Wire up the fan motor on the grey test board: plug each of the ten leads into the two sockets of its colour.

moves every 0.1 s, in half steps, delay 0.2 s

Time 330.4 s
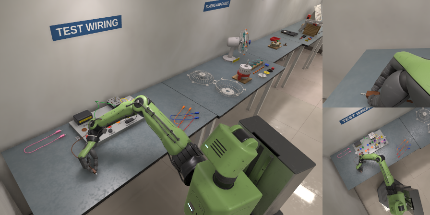C538 R431727416541574446429489431001t516534624i516555626m506544568r490541559e489660460

R471438583503484554500t502520493i504480491
R472450588507490555500t502522492i504478490m500501498r500501499
R470460587511494556500t503525490i505476488r500501499
R471466585515496555500t503527488i505473486
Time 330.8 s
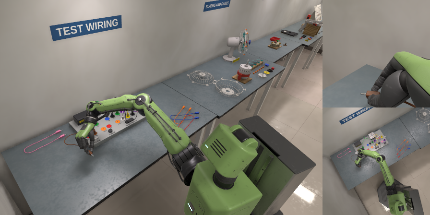C538 R425711432520585451451465420001t516534624i516555626m506544564r490542557e490658460

R471472583520498554500
R469476583524502553500i505474487
R470482581527504550500
R468488581529506548500t503523491i504476489m500500499
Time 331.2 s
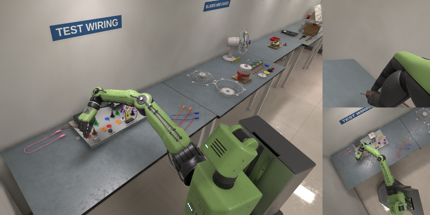C538 R417703452483590461470458414000t516534624i517555626m506545563r490543556e491659461

R465498582534508547500t502515495i503484493
R467510583536510544500t501512496i502487495
R473534576538510536500t501513496i502486494
R478556565536510530500
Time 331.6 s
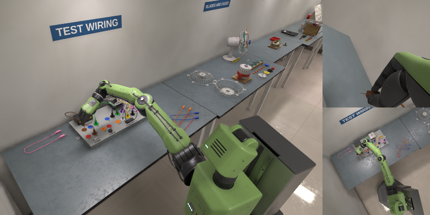C538 R408701471448584482481468407001t516534624i517555626m506545563r490543556e492660462

R487570542528506521500t502517494i502483493
R495574519521502514500t503520493i503481492
R499562506515500508500t502518494i503483493
R502544500507502504500t502514496i502486495
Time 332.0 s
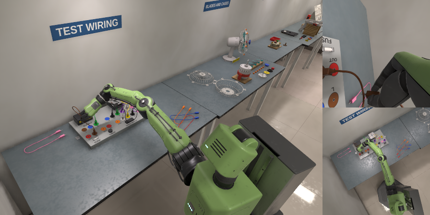C538 R403711485430571506480488403001t516533624i516555625m506545562r490543556e494666463

R502524499t502513496i502488495
hold
Rt500513496i502486495
hold
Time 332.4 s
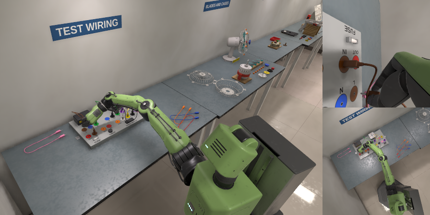C538 R403721486427568511479494402001t516534624i516555626m506545562r490543556e496670465

hold
hold
hold
hold
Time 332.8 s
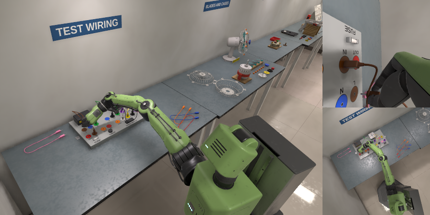C538 R403721486427568511479494402001t515534624i516555626m506545562r490543556e496670465

hold
R499508498500502500500
R497516497500504500500
R496516499500504500500
R498510500
R500508500500502500500
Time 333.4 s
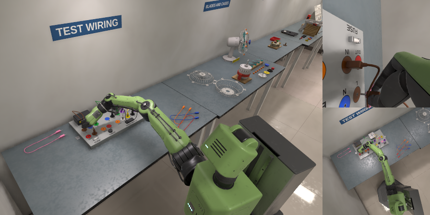C538 R403724486428568513477494403001t515534624i516555626m506545562r490543556e496671465

R500508500500502500500
R500508500500502500500
R500506500
R500506500
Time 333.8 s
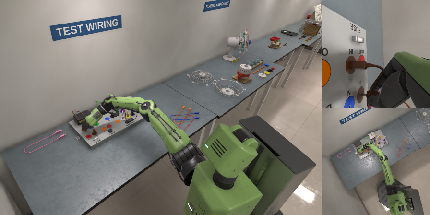C538 R403726486428568514476494403001t515534624i516555626m506545562r490543556e497672465

R500506500500502500500t502515495i503485494
R500506500t502517494i503482492
Rt503520493i504479491
Rt503522492i504477490
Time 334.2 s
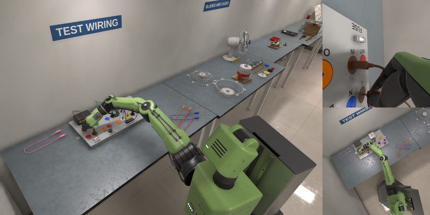C538 R403726486428568515475494403001t514534624i516555626m506545562r490543556e497672465

Rt504525490i505475488
Rt504527489i505472486
Ri505472486
R501506502498500501500
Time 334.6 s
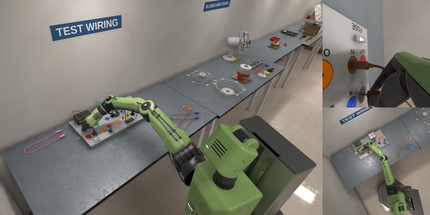C538 R403726486428568515475494403000t514535624i517555626m506545562r490543556e497672465

R501508502497502503500
R501512502498502501500
R500516502498504500500
R500518502
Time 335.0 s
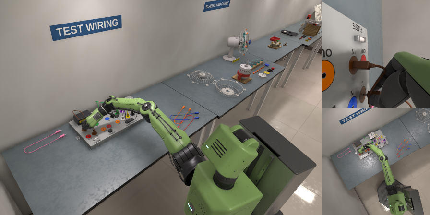C538 R403727486427567514474492404000t513535624i516555626m506545562r490543556e498673465

R500518502500504500500
R500522502
R499522504
R499520506499504498500
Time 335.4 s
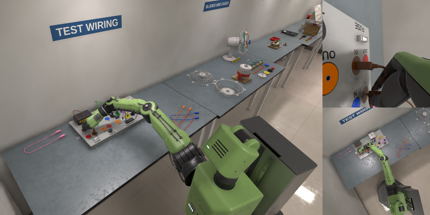C538 R403728487427567516472492404000t511536623i516556626m506545562r490543556e498674466

R500520506
R503520505500500498500
R501520502
hold
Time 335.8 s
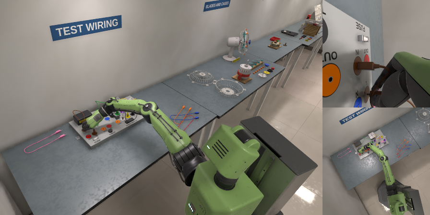C538 R403728487427567516471492405000t509536623i516556626m506545562r490543556e498674466

hold
R498510501498498500500
R498502501t508519494i504479491m500500502r500499502
R498500501t506506499i501494497m500499505r500499505
R498500500502500499500t505497501i500505499m500499510r500496507
